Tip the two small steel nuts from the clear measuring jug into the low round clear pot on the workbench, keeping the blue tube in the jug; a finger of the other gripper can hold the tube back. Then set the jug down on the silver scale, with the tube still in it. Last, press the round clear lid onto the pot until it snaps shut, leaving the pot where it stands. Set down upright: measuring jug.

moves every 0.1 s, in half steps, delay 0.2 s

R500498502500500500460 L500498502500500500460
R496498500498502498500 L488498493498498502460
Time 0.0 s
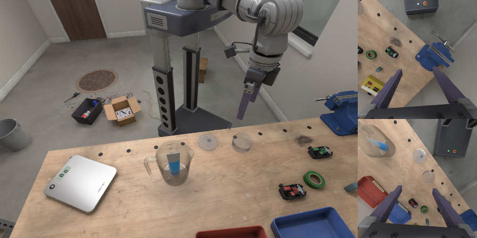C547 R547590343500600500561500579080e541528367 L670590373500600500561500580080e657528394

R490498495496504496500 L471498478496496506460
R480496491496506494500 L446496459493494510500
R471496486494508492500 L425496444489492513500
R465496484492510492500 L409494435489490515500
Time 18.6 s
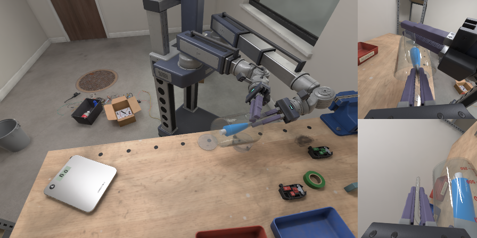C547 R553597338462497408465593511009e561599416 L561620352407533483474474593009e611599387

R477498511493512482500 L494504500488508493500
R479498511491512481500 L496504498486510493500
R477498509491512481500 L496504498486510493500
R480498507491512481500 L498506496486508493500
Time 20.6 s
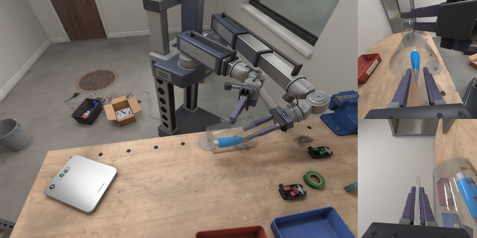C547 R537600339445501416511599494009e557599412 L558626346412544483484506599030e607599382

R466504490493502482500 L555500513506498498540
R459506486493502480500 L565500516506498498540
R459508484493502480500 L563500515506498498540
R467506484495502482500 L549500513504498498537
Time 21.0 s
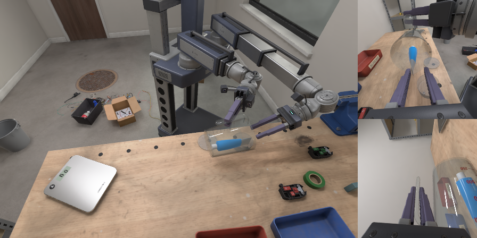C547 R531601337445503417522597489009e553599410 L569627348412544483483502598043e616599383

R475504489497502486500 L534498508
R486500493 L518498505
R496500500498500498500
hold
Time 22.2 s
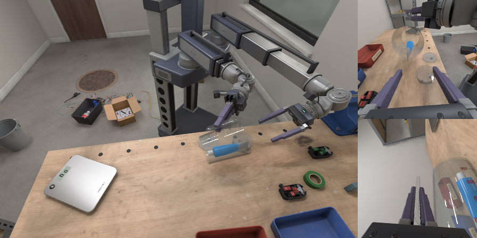C547 R526603334444506417531594487009e549598408 L576627350413546483482500598080e622598384

R500492502 L500492502
R500478502e500484500 L500480502e500484500
R500462502e500468500 L500462502e500468500
R502450504e500456500 L500448502e502456502
R502446504e500452500 L500446504e502452502
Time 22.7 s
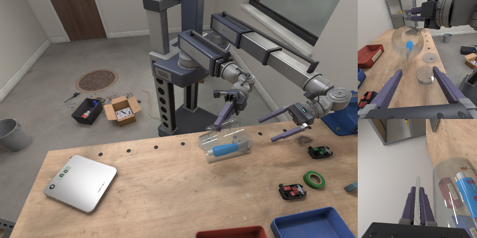C547 R525601334444506417531594486009e549597408 L576626350412545483482500598080e622597384

R500452502e500454500 L502452504e500454502
R500466502e500468500 L502466502e500468500
hold
hold
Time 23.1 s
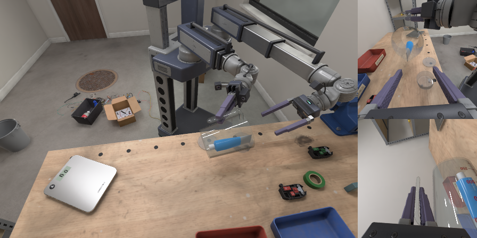C547 R526592334444506417531594486009e549588408 L576616350412545483482500598080e622588384

hold
hold
R486504493498500492500
R469512484497500482500
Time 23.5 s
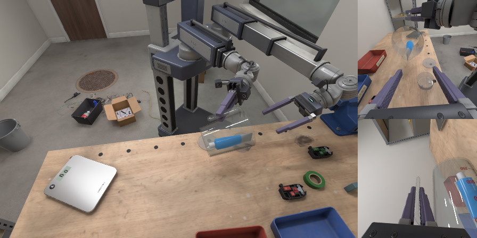C547 R525590334444506417531594486009e549586408 L576615350412545483482500598080e622586384

R445520475495502474500
R429526472496502468500 L496500504
R421528472494504464500 L480512505492504492500
R423528476494504466500 L462526508485510481500
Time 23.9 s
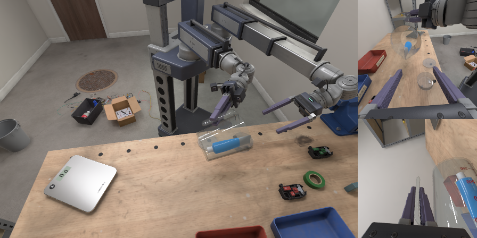C547 R517594330445512417543589484009e541586404 L576615350412545483482500598080e622586384

R423528480496504466500 L453534511479516477500
R423526486496504468500 L451536513479518475500
R422526490496506470500 L455534514479518475500
R422524494498506470500 L457534514477518475500
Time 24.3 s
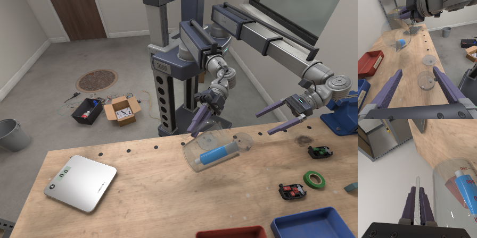C547 R501600325447522418563575479009e527586400 L569620352417554485490513599080e611586385

R426524498498506470500 L461532516479518475500
R428524502498506470500 L461530516479520475500
R430522506498506472500 L465528516479520477500
R431522510499506474500 L467526514479520477500
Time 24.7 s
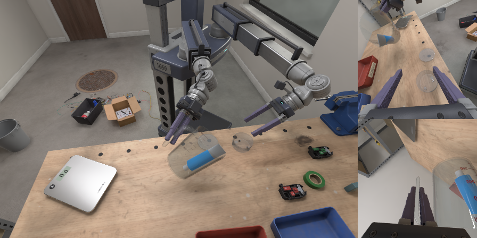C547 R485606323449531419576560475009e514586399 L560628354426566486507528596080e599586388

R433522512499508474500 L467526516481520477500
R435522514499508474500 L469524516481522477500
R437520511499508474500 L473522517481522477500
R440520505499508476500 L475522515481522477500
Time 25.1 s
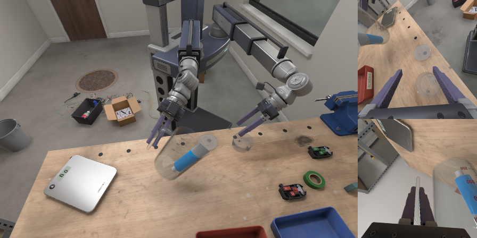C547 R471611325452539421585544470009e502586399 L552633357436575486526539588080e587586391

R440520501499508476500 L475520515481524477500
R440520499501508476500 L477518515481524477500
R440520499501510478500 L477516517481524479500
R440520499503510478500 L479514517483524479500
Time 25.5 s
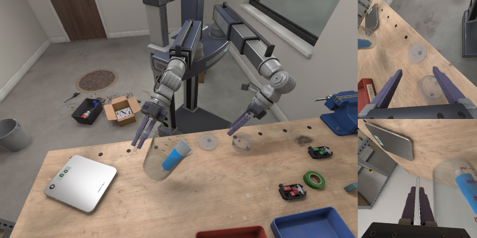C547 R459615326455546423589531466009e494586398 L548638360445582485544544578080e580586394

R440520501503508478500 L479514515483526479500
R442520501503508480500 L481512513483526477500
R442518503503510482500 L481512515483526477500
R442518503503510482500 L483510515485524479500
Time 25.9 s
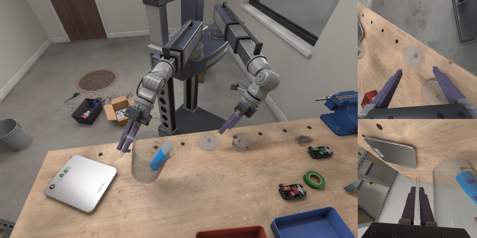C547 R445620326458554427590517461009e479586394 L542642363456588483566545560080e568586400

R442518503505508482500 L483508513485526479500
R442518503505510482500 L485506513485526479500
R442516505505510484500 L485506513485526479500
R442514505505510486500 L487504513485526479500
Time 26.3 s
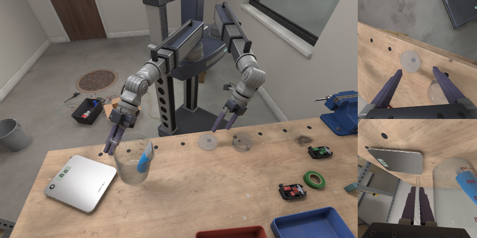C547 R434624326460560431589508456009e470586392 L539644365465592480580540544080e561586403

R442514505505508486500 L485502513485526479500
R440512503505508486500 L485500511485526479500
R438510503505510488500 L485500511485528479500
R438508503505510490500 L487498511487528479500
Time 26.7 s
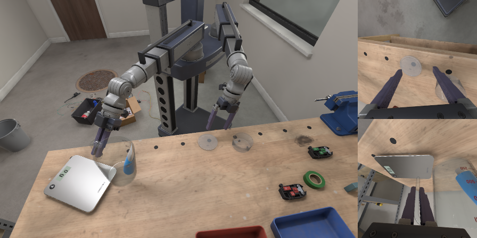C547 R420629327463567436587501450009e455586388 L535645368476594475593529521080e552586410

R434502500502510494500 L487498513487528479500
R432498498500508496500 L487496511487526479500
R432496494 L487496511487528477500
R434496492500504498500 L487494509487526479500
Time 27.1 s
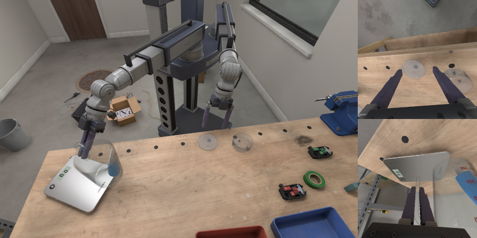C547 R406631327462571440583498444009e444586384 L532645370485594470599516500080e545586415

R438494491 L492494508491520483500
R446494491 L496496506495514490500
R452494491498500500500 L500496504496508494500
R458494494
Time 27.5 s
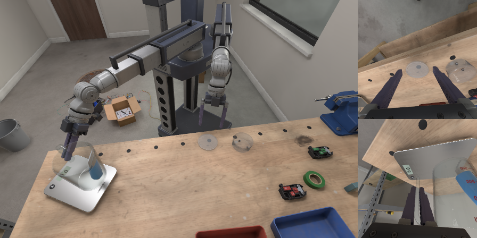C547 R392631325461571441582497442009e432586381 L530645372492593465598502483080e540586419

R476494497
L502498500
L502498500
R504496502498500498500
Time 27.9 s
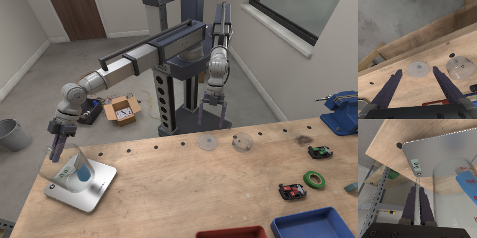C547 R385631324461571441582498442009e427586380 L529644372493593464598500480080e539586420

hold
hold
hold
hold
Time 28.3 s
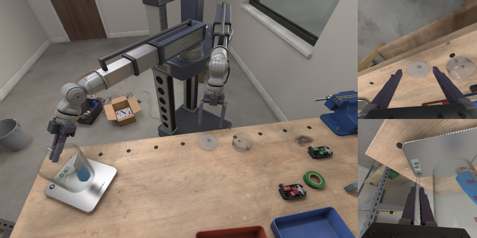C547 R385631324461571441582497442009e427586380 L529644372493593464598500480080e539586420

R504494500 L504498500
hold
hold
R504496500
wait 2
R504500500 L502502500
R502512500e500518498 L502516500e500518500
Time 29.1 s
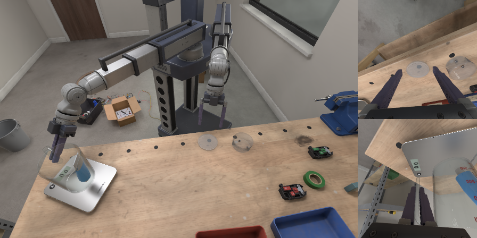C547 R385631324461571441582497442009e427586380 L530644372493593464598500480080e540586420

R502528500e500534500 L502530500e500534500
R502536502e498542500 L502538502e500542500
R504532502e500538500 L502534502e500538500
R504516502e498522498 L502520502e500522500
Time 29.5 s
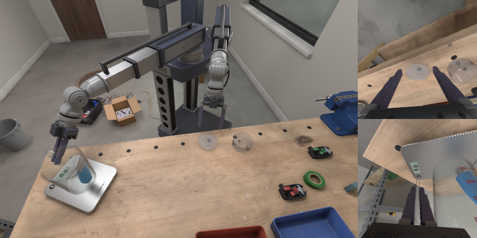C547 R385636324461571441582497442009e427592380 L530650372493593464598500480080e540592420

hold
L502498500
hold
hold
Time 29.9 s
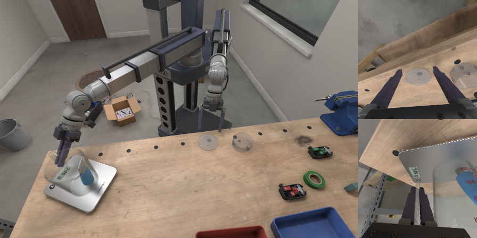C547 R386639324461570440581496442009e427594380 L530653372493593464598500480080e539594420

R502496500498500498500
hold
hold
R502494500500500500500
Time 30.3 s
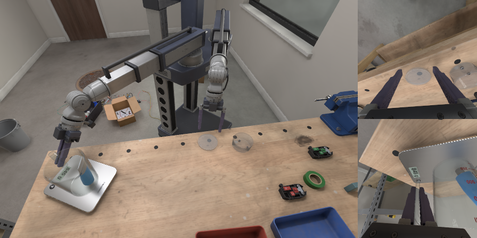C547 R386639324462570440581495442009e427594380 L530653372493593464598500480080e539594420

R502494500498500498500
hold
hold
hold
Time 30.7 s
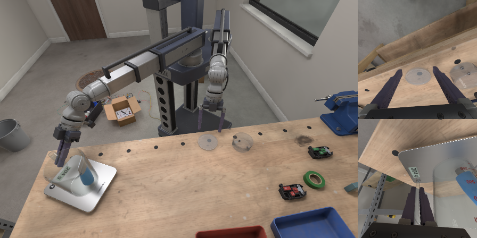C547 R385639324462570440581494442009e426594380 L530653372493593464598500480080e540594420

R504494502500500500521 L502504498510500499500
R504496502 L502512494520500497500
R502498500500500500500 L502516492526500495500
R502498502 L502514494530500494500
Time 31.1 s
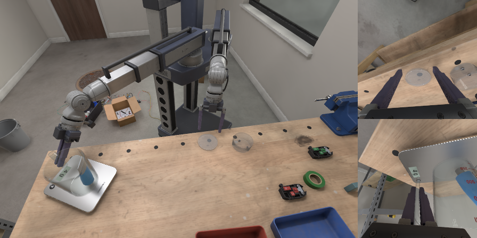C547 R386639324462570440581495442013e427594380 L530654372494595470598500480080e539594415

R506498508502500502500 L500512494534500494500
R511498515504500504500 L500508492534500494500
R519498525 L500502492526500495500
R524496537500500502510 L500500492518500497500
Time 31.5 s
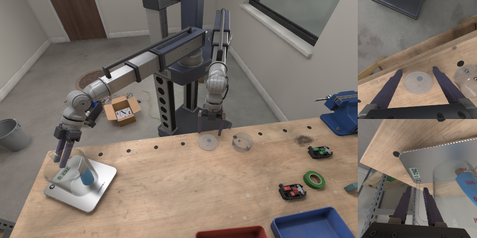C547 R386639325461571441582497442030e428594381 L529657370498600492598500480080e536594400

R531496550 L500498492
R535496554500500500520 L501498488
R535496552 L501498488
R531496548500500500523 L499496488
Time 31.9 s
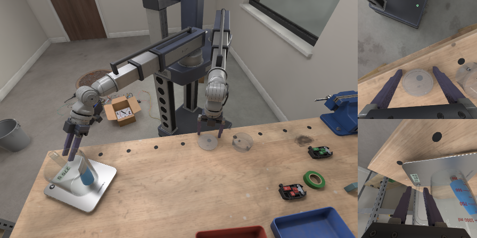C547 R392639334461570441582497442037e434595390 L529657368500600500598500480080e534595393

R526496539 L498496492
R522496533 L500496494500500500460
R519496525 L502498498500500500460
R515496519 L502498500500500500460
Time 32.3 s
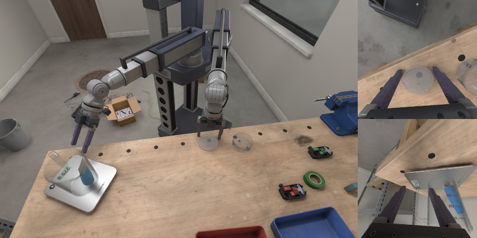C547 R398639343461570441582497442060e440594398 L529657366500600500598500480080e534594391

R509498513 L502498500500500500460
R507498510 L502498500500500500460
L502498500500500500460
L502498500500500500460
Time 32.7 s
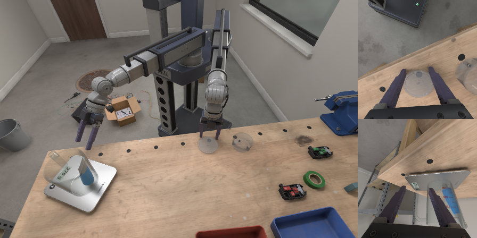C547 R400639346461571441582497442060e442594401 L529657366500600500598500480050e534594390

L502498500500500500460
hold
R502496500
hold
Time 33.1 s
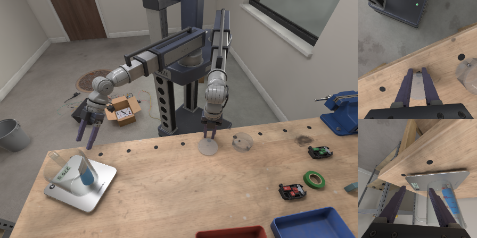C547 R400639346461571441582497442060e442594401 L529657366500600500598500480014e534594390

hold
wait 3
R502498500 L502500502
hold
R502498502
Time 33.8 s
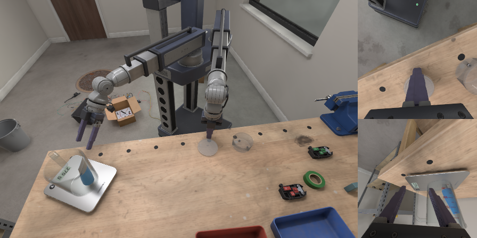C547 R400639346461571441582497442060e442595401 L529657366500600500598500480000e534595390

hold
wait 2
L502498500500500502540
L502498500500500502540
L502498500500500500540
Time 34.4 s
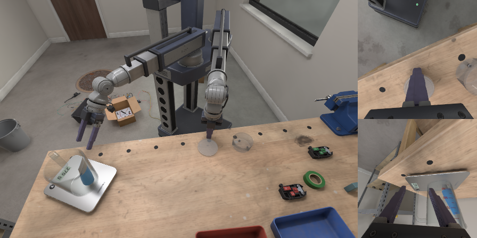C547 R400639346461571441582497442060e442595401 L529658366500600500598500480000e534595390

L502498500500500500540
L500498500500500500540
L502498500500500500540
L502498502500500500540
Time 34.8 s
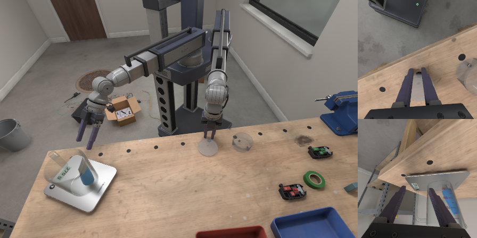C547 R400639346461571441582497442060e442595401 L529658366500600500598500480029e534595390

L502498502500500500540
L502498500500500500533
L502498500
hold
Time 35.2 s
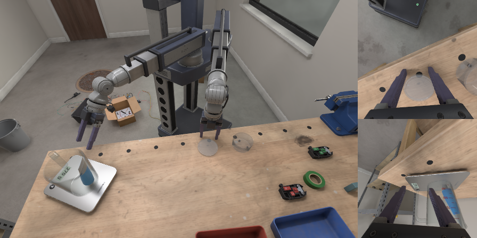C547 R400639346461571441582497442060e442595401 L529658366500600500598500480065e534595390

hold
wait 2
L500498498
L500498492
L499498484
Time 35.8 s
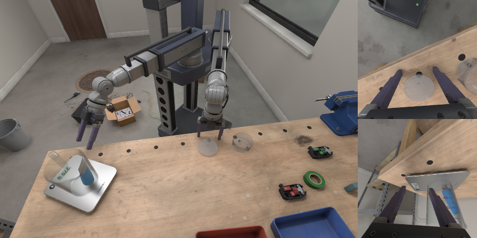C547 R400639346461571441582497442060e442595401 L529658366500600500598500480080e534595390

L499498480
L497498478
L497498480
L499498482
